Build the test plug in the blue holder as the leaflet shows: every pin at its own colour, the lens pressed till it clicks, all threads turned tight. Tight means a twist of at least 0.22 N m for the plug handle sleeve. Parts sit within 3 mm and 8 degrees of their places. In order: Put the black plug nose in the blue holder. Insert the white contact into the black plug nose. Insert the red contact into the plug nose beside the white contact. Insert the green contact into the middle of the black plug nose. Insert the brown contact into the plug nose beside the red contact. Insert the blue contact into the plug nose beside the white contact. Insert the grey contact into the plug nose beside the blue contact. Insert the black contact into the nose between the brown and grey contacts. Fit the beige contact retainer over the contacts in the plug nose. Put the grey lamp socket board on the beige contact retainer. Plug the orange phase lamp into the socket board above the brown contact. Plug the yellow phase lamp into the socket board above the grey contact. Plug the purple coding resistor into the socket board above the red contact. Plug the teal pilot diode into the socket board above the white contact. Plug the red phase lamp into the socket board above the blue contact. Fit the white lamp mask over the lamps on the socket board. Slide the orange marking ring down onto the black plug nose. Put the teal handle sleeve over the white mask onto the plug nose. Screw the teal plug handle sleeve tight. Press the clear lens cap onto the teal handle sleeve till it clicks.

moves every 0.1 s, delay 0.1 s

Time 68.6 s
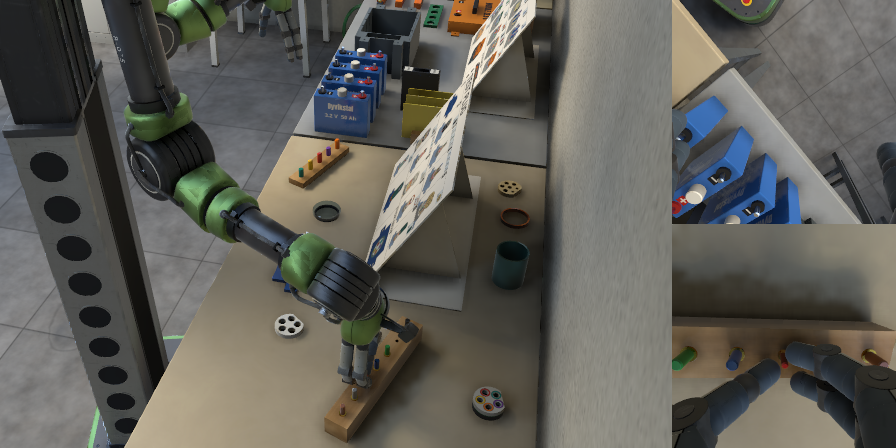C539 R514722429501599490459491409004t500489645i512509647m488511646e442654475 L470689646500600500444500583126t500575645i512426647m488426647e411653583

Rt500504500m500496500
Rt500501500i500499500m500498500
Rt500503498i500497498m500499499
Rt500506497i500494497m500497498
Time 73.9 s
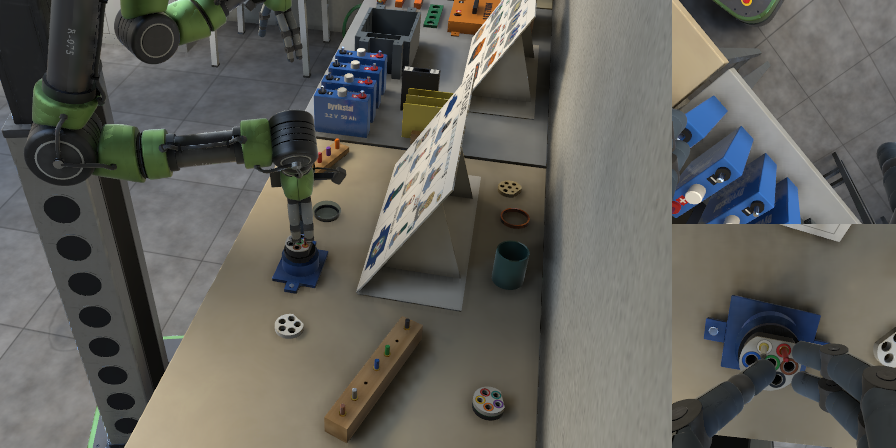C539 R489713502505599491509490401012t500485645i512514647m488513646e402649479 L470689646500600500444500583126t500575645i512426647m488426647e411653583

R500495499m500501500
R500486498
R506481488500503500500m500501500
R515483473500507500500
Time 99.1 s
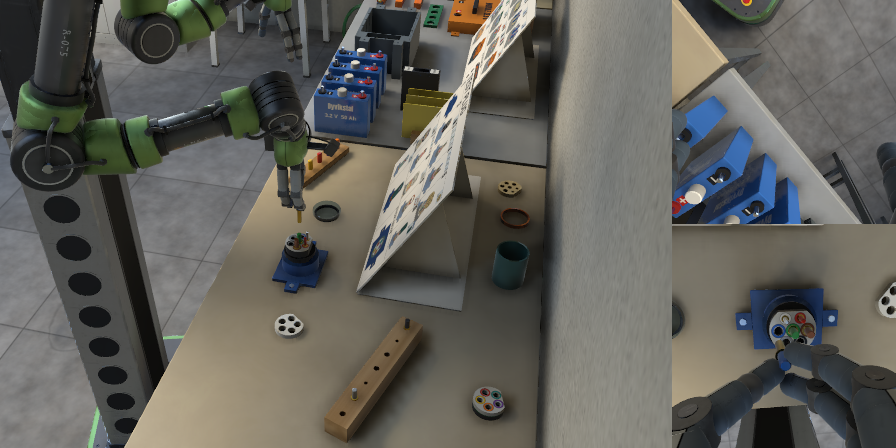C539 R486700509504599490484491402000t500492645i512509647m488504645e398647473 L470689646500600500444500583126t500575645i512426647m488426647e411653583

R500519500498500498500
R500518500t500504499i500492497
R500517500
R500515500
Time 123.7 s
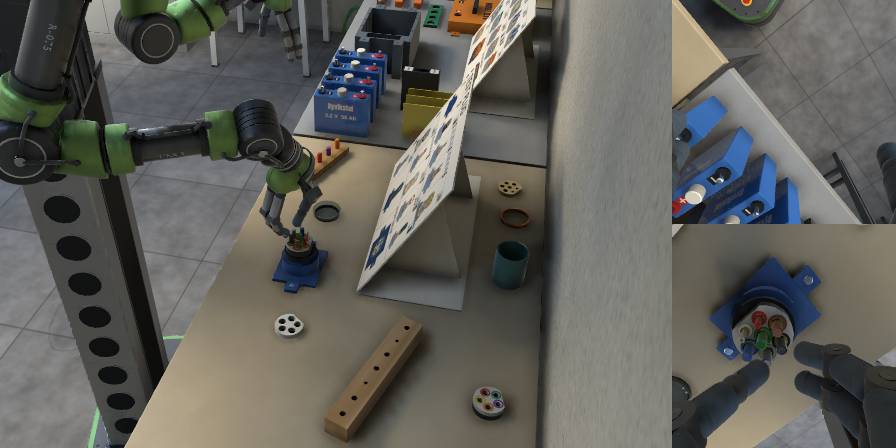C539 R482709504493600499424494435016t500482646i512515646m488514647e390644472 L470689646500600500444500583126t500575645i512426647m488426647e411653583

hold
hold
R500492501t500496500i500504500m500505500
R500484501500500499500t500487500i500513500m500513500
R500479500t500479500i500520500m500521500
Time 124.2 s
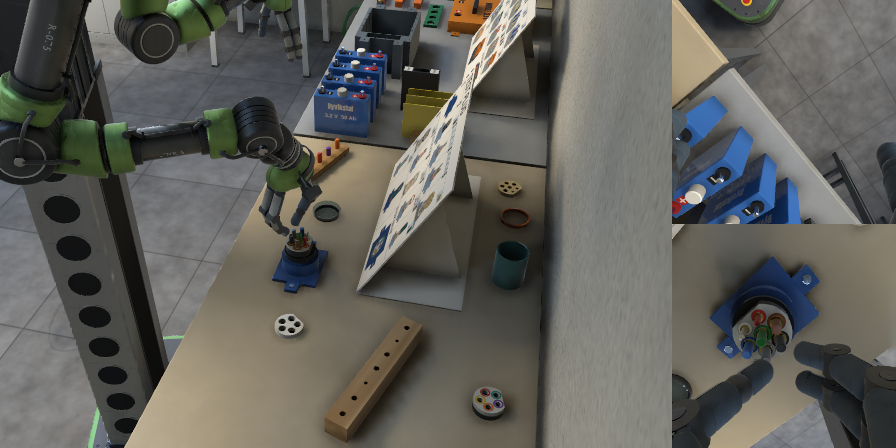C539 R482709505492600499424494435015t500483646i512516647m488516646e390644472 L470689646500600500444500583126t500575645i512426647m488426647e411653583

R499479499t500481500i500519500m500519500
R499484499
hold
hold
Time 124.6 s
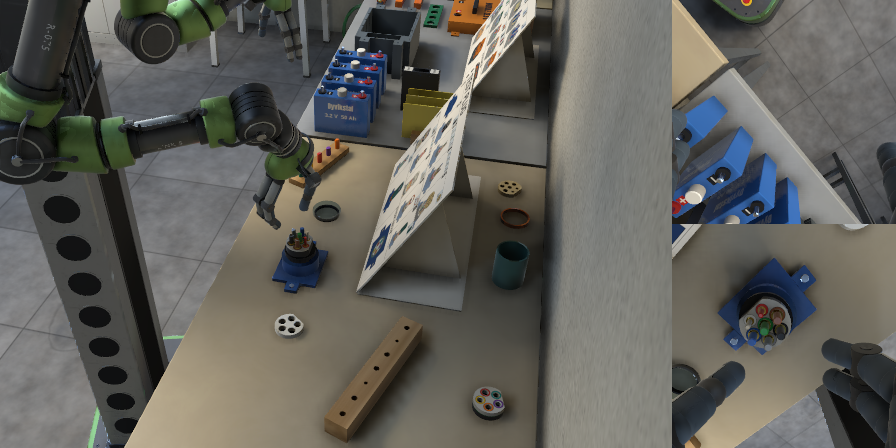C539 R482702505494600499424495435056t500463646i512536647m488536647e389643471 L470689646500600500444500583126t500575645i512426647m488426647e411653583

hold
hold
hold
B501500505
B502499515
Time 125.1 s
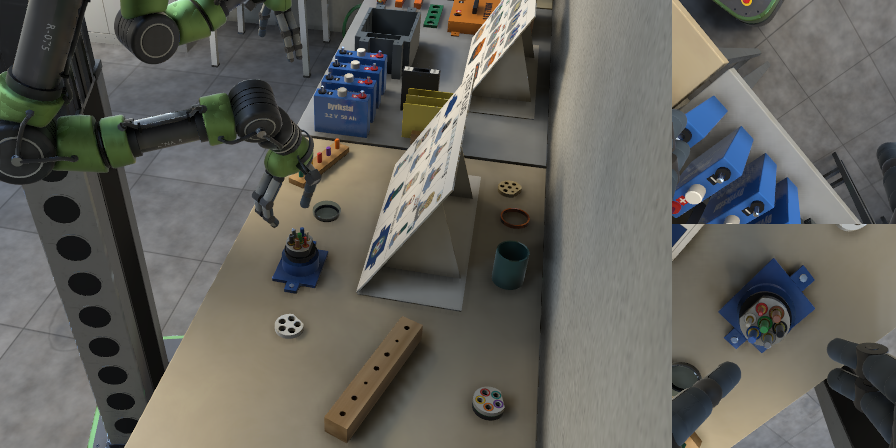C539 R482701505493600499424494435060t500461646i512538647m488538646e389643471 L470689646500600500444500583126t500575645i512426647m488426647e411653583

B503499526
B504499536
B505499545
B506498553
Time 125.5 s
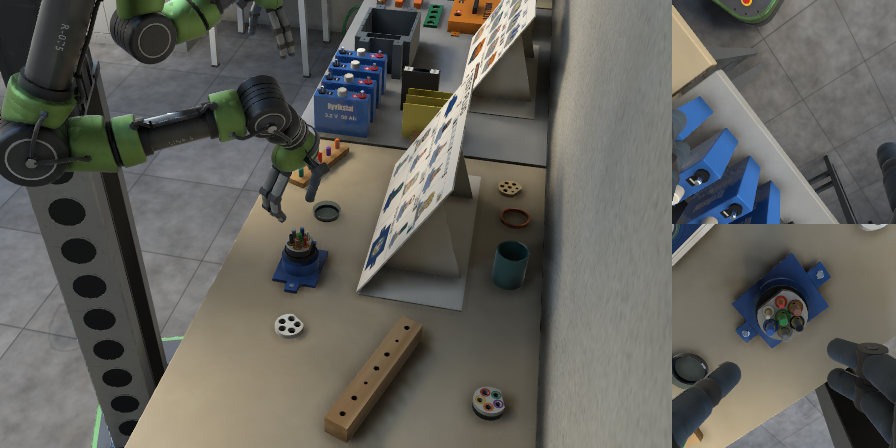C539 R486701510493600499429495430060t500461646i512538647m488538646e395643470 L463689650500600500438500578126t500575645i512426647m488426647e409653583

B507498560
B508498567
B509498572
B509497576
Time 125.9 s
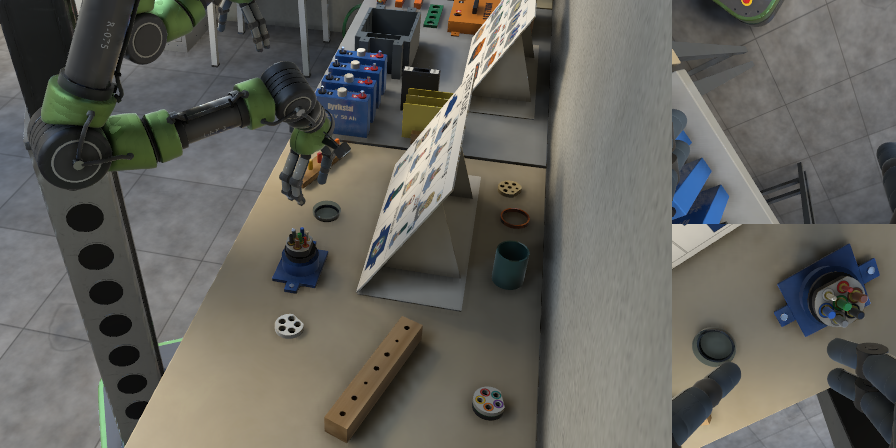C539 R492701523494600498443495418060t500461646i512538647m488538646e411643468 L444689657500600500425500566126t500575645i512426647m488426647e404653582

B509497578
B509498579
B509498578
B509498576
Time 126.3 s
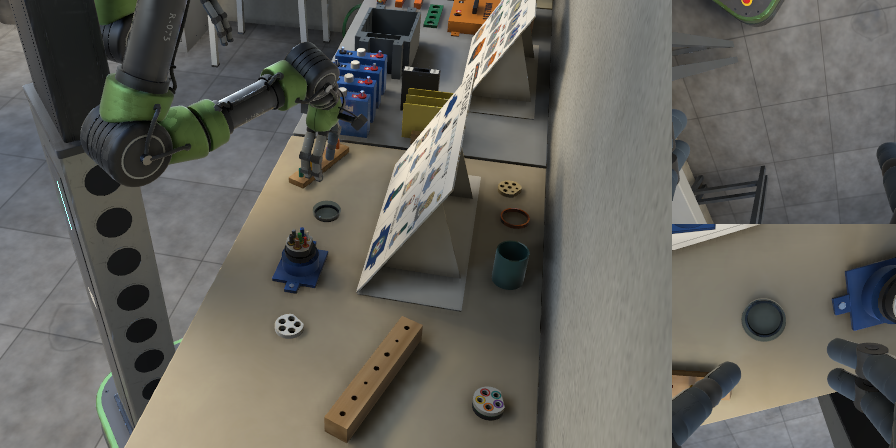C539 R497701543494600496464494407060t500461646i512538647m488538646e431643470 L419689661500600500411500546126t500575645i512426647m488426647e398653578

B509498572
B508498567
B507498561
B506498554
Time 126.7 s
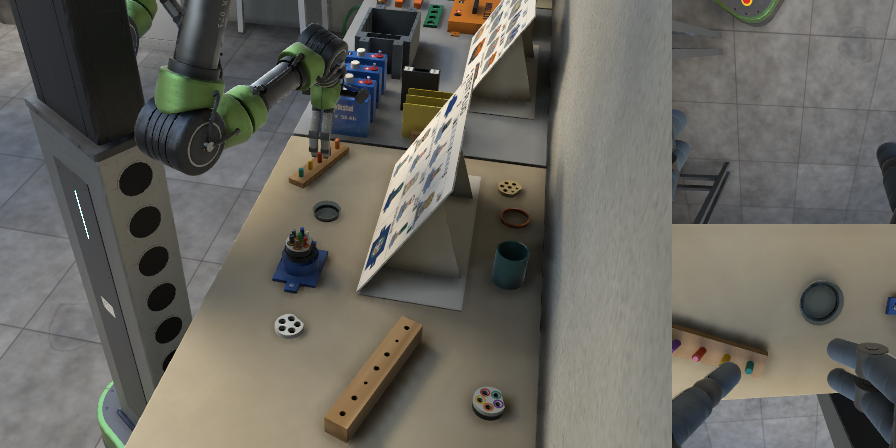C539 R498701562495600495485494401060t500461646i512538647m488538646e449643476 L395689660500600500403500525126t500575645i512426647m488426647e392653574

B505498545
B504499536
B503499527
B502499516
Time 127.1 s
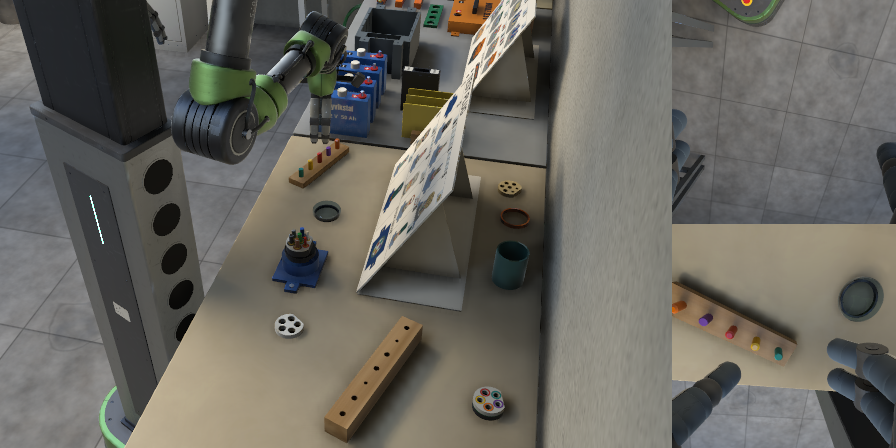C539 R496701574496600494500494400060t500461646i512538647m488538646e460643481 L380689656500600500401500511126t500575645i512426647m488426647e390653571

hold
hold
hold
hold
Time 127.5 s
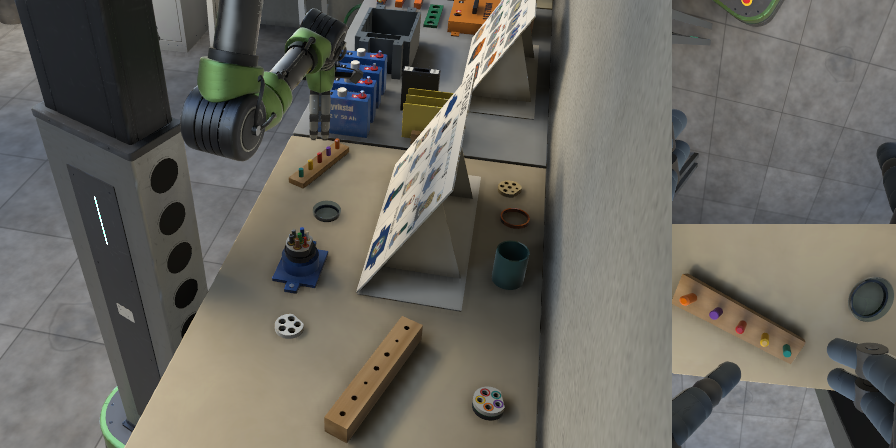C539 R495701576496600494503494400060t500461646i512538647m488538646e462643483 L377689655500600500400500509126t500575645i512426647m488426647e389653570

hold
R502499501500499500500
R512497505500495499500
R524494511501490498500
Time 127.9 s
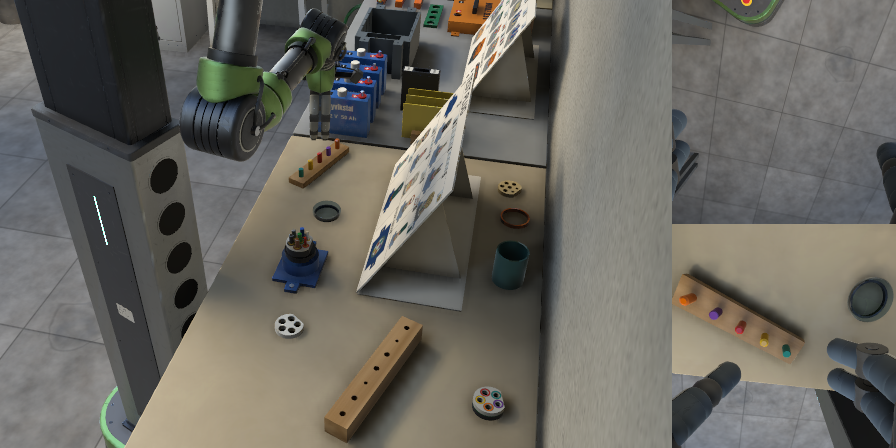C539 R495701576496600494503494400060t500461646i512538647m488538646e462643483 L377689655500600500400500509126t500575645i512426647m488426647e389653570

R541491519501482496500
R555488525501476494500
R564486529501472493500
R569485530500471492500
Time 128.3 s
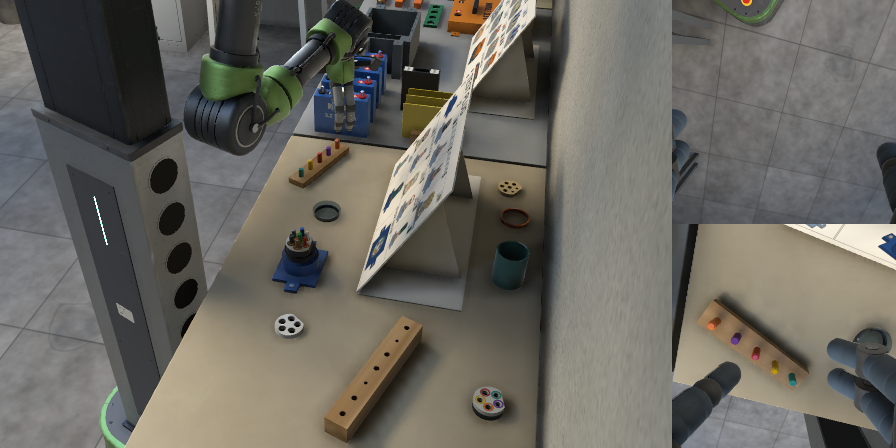C539 R508698582502600495522495403060t500461646i512538647m488538646e461648495 L377689655500600500400500509126t500575645i512426647m488426647e389653570

R571485530500470492500
R572485528499470491500
R572486527499470490500
R572487525499470490500
